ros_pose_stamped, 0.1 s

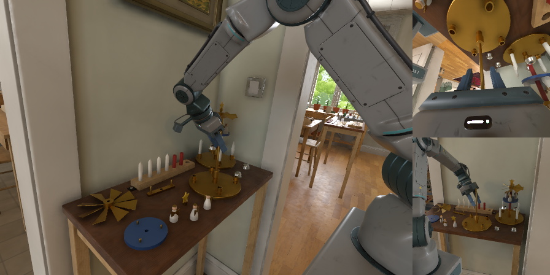R 551 -3 153, -15 -57 -81, 97 -25 0, 40. Base. Camera 103 500 369, 69 -67 -27, -67 -73 9
pose: {position: {x: 0.5507, y: -0.0035, z: 0.1535}, orientation: {x: 0.754, y: 0.581, z: -0.243, w: 0.188}}
gripper: {position: 0.0405}
base: {forward: 0.0000, left: 0.0000, turn_left: 0.000}

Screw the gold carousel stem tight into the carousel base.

pose: {position: {x: 0.5514, y: -0.0036, z: 0.1001}, orientation: {x: 0.725, y: 0.606, z: -0.250, w: 0.209}}
